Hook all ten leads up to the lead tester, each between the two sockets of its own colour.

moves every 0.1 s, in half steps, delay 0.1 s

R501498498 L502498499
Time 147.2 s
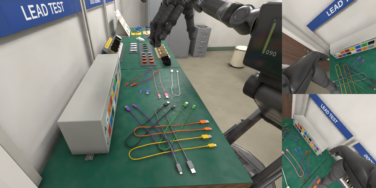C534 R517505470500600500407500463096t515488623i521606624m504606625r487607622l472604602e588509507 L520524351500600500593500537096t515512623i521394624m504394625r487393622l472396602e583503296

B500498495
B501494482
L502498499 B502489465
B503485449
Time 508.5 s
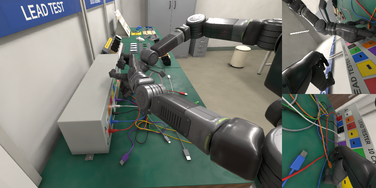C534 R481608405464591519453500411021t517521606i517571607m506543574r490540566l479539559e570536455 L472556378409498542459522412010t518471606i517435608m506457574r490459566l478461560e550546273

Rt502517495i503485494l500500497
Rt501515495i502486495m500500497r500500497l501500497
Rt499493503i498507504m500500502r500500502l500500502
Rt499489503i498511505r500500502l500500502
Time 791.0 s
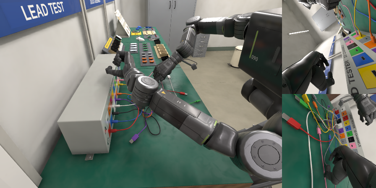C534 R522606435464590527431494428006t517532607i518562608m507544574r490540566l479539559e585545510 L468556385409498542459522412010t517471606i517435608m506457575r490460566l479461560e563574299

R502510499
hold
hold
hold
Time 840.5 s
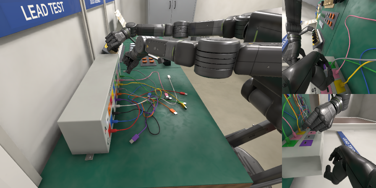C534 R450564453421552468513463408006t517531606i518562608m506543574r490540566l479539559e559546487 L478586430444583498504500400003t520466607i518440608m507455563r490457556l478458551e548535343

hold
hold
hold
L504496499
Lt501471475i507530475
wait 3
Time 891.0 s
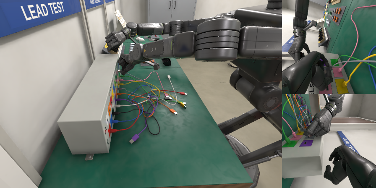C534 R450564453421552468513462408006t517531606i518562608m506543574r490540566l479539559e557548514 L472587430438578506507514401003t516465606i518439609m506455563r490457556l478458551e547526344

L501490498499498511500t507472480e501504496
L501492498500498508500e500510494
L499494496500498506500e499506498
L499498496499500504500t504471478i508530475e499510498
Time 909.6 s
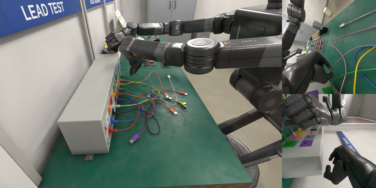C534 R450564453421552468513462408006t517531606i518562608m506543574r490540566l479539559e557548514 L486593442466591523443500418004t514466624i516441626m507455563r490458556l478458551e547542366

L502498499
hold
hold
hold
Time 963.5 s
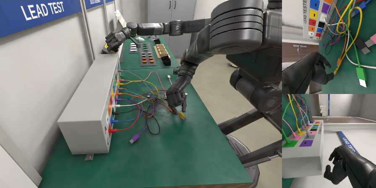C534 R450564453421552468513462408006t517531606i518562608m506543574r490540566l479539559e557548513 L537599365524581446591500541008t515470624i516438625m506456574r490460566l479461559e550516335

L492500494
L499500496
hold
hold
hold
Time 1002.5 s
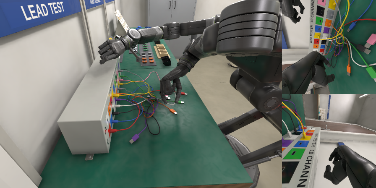C534 R454559394417542463521463410006t517531606i518562608m506543574r490540566l479539559e544547487 L528589369505578437600500508015t515474624i515432626m507456574r490460566l479461559e552516329

L503508510500460500500e489490547
L503508510502460499500e492488548
L503506510501460502500e492498542
L503508510501462502500
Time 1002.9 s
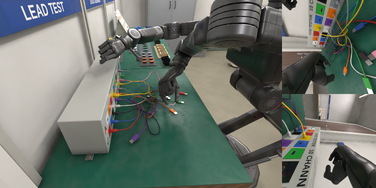C534 R454559395417542463521463410006t517531606i518562608m506543574r490540566l479539559e544546487 L529591371522578442594500535015t515474624i515432626m507456574r490460566l479461559e550513339

L503508510500462500500
L504510507502464499500e493514525
L504516507502468501500e494512523
L504524505503476503500
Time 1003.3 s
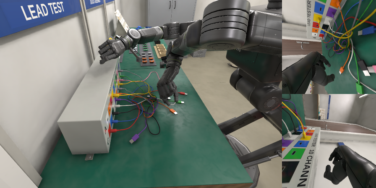C534 R454559395417542463521463410006t517531606i518562608m506543574r490540566l479539559e544547487 L530593374536578449582500558015t515474624i515432626m507456574r490460566l479461559e548516344

L503534503505486503500
L502536499506494505500
L501524498
hold
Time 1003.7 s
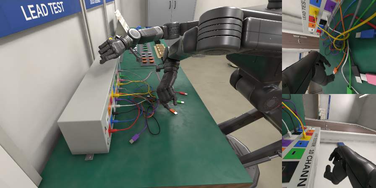C534 R454559395417542463521463410006t517531606i518562608m506543574r490540566l479539559e544546487 L530600374539581455576500565015t515474624i515432626m507456574r490460566l479461559e547521346

hold
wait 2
L503506503500504500500
L506512505500508500500
L506516505
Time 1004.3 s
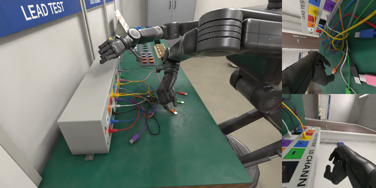C534 R454559395417542463521463410006t517531606i518562608m506543574r490540566l479539559e544546487 L530601374538581455576500564015t515474624i515432626m507456574r490460566l479461559e547522346

L502512501500504500500
L502510499
L501508498
hold
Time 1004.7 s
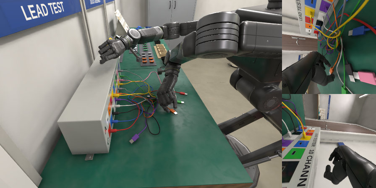C534 R454559395417542463521463410006t517531606i518562608m506543574r490540566l479539559e544546487 L530604375537581454579500562015t515474624i515432626m507456574r490460566l479461559e547523347

hold
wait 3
Lt500495500i500505500
hold
Lt501495500i501506500
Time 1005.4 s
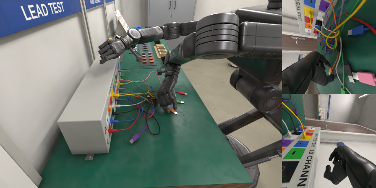C534 R454559395417542463521463410006t517531606i518562608m506543574r490540566l479539559e544547487 L530604375536581454579500562014t514474624i515433626m507456574r490460566l479461559e547524347

Lt501495500i501507500
Lt501495500i501507500
Lt500495500i501508499
Lt500495500i501510499
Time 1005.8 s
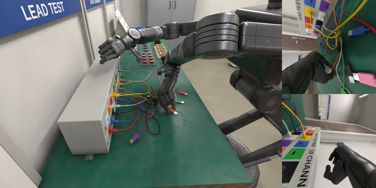C534 R454559395417542463521463410006t517531606i518562608m506543574r490540566l479539559e544547487 L530604375536581453579500562006t515467625i515437627m507456574r490460566l479461559e547524347

Lt501495498i502510497
Lt502484494i504520493m500500497r500499498l500500498
Lt503474489i505528487r500500497
Lt503472488i505530486m500500497r500500497l500500497
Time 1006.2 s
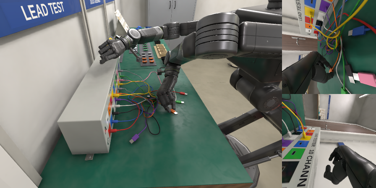C534 R454559395417542463521463410006t517531606i518562608m506543574r490540566l479539559e544547487 L530604375536581453579500562003t515466624i516440626m507456574r490460565l479460559e547524347

Lt503472488i505530485m500500497r500500497
Lt505477490m500500497r500500497l501499498
Lt508476489i504523488m500500497r500500497l501499498
Lt508476490i504522489m500500497r500500497l500499498
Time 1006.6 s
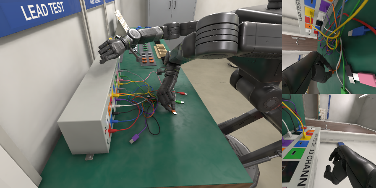C534 R454559395417542463521463410006t517531606i518562608m506543574r490540566l479539559e544547487 L530604375536581454579500562000t510462623i517448624m507456569r490460561l479460556e547524347

hold
Lt508475489m500500497r500499497l500500498
hold
Lm500500497l500499498
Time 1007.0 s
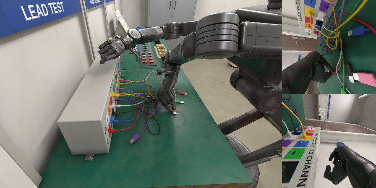C534 R454559395417542463521463410006t517531606i518562608m506543574r490540566l479539559e544546487 L530604375536581454579500562000t509463623i517449624m507456566r490460558l479459553e547524347

hold
Lt509475489m500499498r499499499l500499499
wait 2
L504496499
L504492499
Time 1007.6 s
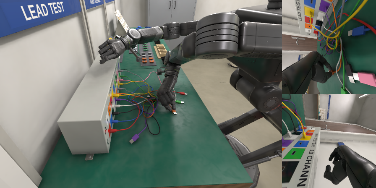C534 R454559395417542463521463410006t517531606i518562608m506543574r490540566l479539559e544546487 L530604375536581454579500562000t509463623i517449624m507455563r490458556l478458551e547524347

L504484499
L502480499t507481493i502514494r500498499
L502474499t506489497i501506498
L502474499
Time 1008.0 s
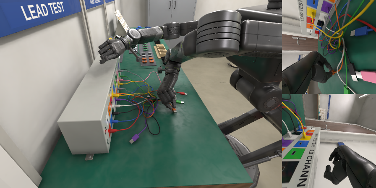C534 R454559395417542463521463410006t517531606i518562608m506543574r490540566l479539559e544546487 L530601375537581454579500562000t511463624i519450624m507455563r490457556l478458551e547522346

L502480499i499507497
hold
Lt503489496i501508497
Lt504486495i502511495
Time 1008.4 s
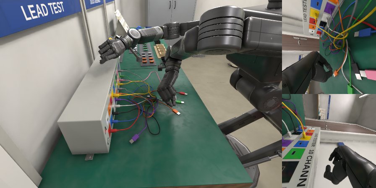C534 R454559395417542463521463410006t517531606i518562608m506543574r490540566l479539559e544546487 L530598375536581454579500562000t513460623i517451623m507455563r490457555l478458551e547520345

Lt501498501i499498502m499501512r500503511l501503509
Lt502498501i499498502
Lt502497501
Lt503493498i501506498m500500502r500500502l500500501
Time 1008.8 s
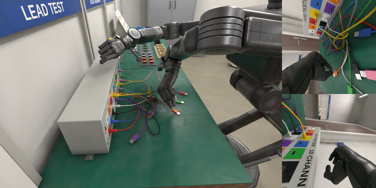C534 R454559395417542463521463410006t517531606i518562608m506543574r490540566l479539559e544546487 L530598375537581454579500562000t513460624i517448626m506456573r490460565l479461559e547520345

Lt502490496i501511496m500500497r500500497l501500497
Lt502495498i501506498
Lm500500497r500500497
Lt502495499i501504499m500500497r500500498l500500498
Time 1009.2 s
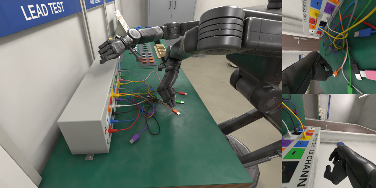C534 R454559395417542463521463410006t517531606i518562608m506543574r490540566l479539559e544546487 L530598375537581454579500562000t514460624i517449625m506456571r490460563l479461557e547520345

L511500497500504500500t501498499i500501499m500500498l500500499
L523504493500508500500t501504500i499494501m500500502r500500501l500500501
L523506493501508502500t501510500i498487501m500500504r500499503
L513508496t501510500i498483501m500500504r500499503l500500502
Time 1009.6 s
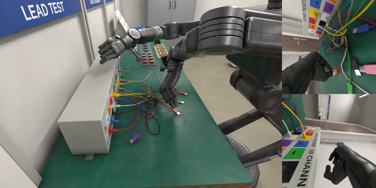C534 R454559395417542463521463410006t517531606i518562608m506543574r490540566l479539559e544546487 L533599374535581452581500559000t514463624i517449626m506456571r490460563l479461557e547520344

L504508499i499489499r500500502l500500502
L500510500r500500502
L501512502r500501501l500500501
L502512499
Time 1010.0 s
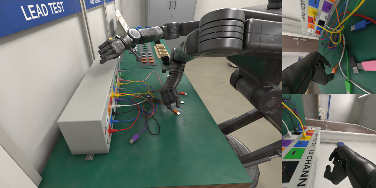C534 R454559395417542463521463410006t517531606i518562608m506543574r490540566l479539559e544546487 L533601374534581452581500558011t515471624i516435625m506456574r490459566l479461559e547521344

L504512499
L502510499
L502508499
L502506499
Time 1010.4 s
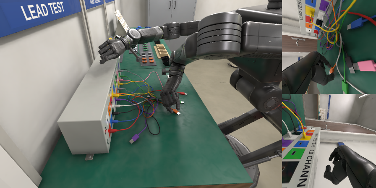C534 R454559395417542463521463410006t517531606i518562608m506543574r490540566l479539559e544546487 L534604374534581452581500558011t515472624i516435625m506456574r490460566l478461559e547523345

hold
Lt501499500
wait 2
Lt501496500i500503500
Lt501495500i500505500
Lt501494500
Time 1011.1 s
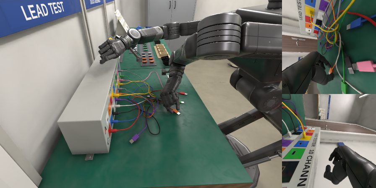C534 R454559395417542463521463410006t517531606i518562608m506543574r490540566l479539559e544547487 L533604374534581452581500558010t514470625i515435626m506456574r490460566l478461559e547524345

Lt501495500i501506500
Lt501495500i501507500
Lt501495500i501508500
L504504499t501498499i501506498
